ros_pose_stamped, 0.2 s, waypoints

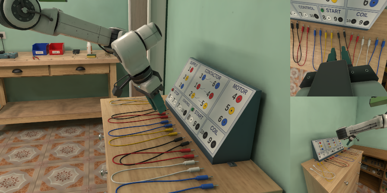R 746 -137 150, 47 17 -87, 34 -94 0, 20. Base. Camera 544 -863 451, 20 92 -33, 98 -21 1
pose: {position: {x: 0.7459, y: -0.1370, z: 0.1501}, orientation: {x: -0.953, y: -0.164, z: -0.252, w: 0.045}}
gripper: {position: 0.0202}
base: {forward: 0.0000, left: 0.0000, turn_left: 0.000}

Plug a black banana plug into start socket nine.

pose: {position: {x: 0.7794, y: -0.1237, z: 0.0901}, orientation: {x: -0.953, y: -0.161, z: -0.252, w: 0.044}}
base: {forward: 0.0004, left: -0.0006, turn_left: 0.000}
